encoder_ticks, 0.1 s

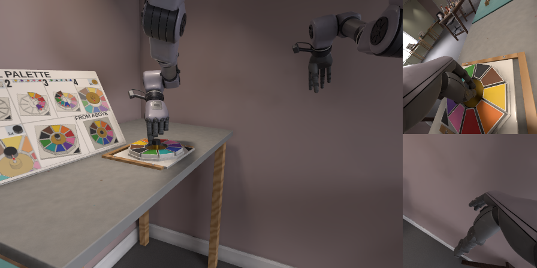R joints 4 -2 105 162 72 -171, 505 -191 241, 0 -17 -99, 98 -22 4, 96, tips 15 -12 123, 26 105 124, 5 106 125, -16 106 122, -40 102 103. L joints 15 13 51 22 -102 -169, 304 381 46, 0 -1 -100, 93 36 -1, 0, tips 15 -38 124, 21 -52 125, 5 -43 69, -11 -41 61, -27 -38 55. Torso joints 717. Base. Camera -475 128 286, 96 10 -25, 12 -99 5
2088,2020,3245,3887,2864,101,96,15,-12,123,26,105,124,5,106,125,-16,106,122,-40,102,103,2213,2192,2623,2295,882,129,0,15,-38,124,21,-52,125,5,-43,69,-11,-41,61,-27,-38,55,717,0,0,2048

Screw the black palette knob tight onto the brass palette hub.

2088,2021,3245,3888,2865,101,96,15,-12,123,26,105,124,5,106,125,-16,106,122,-40,102,103,2213,2190,2623,2294,884,132,1,15,-35,124,22,-58,125,5,-44,71,-11,-41,63,-27,-38,57,717,0,0,2048
